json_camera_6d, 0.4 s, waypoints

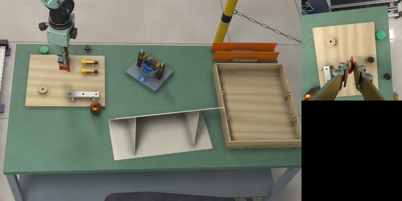R -373 -174 2013, -10 55 83, 17 -81 56, 15. Base. Camera 1740, 10 -54 -83
{"arm": {"position": [-0.373, -0.174, 2.013], "rotation": [-0.980, -0.199, 0.009, 0.171, -0.813, 0.557], "gripper": 0.015}, "base": [0.000, 0.000, 0.000]}

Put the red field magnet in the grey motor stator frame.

{"arm": {"position": [-0.240, -0.213, 1.997], "rotation": [-0.946, -0.309, 0.096, 0.311, -0.784, 0.537], "gripper": 0.007}, "base": [0.000, 0.000, 0.000]}
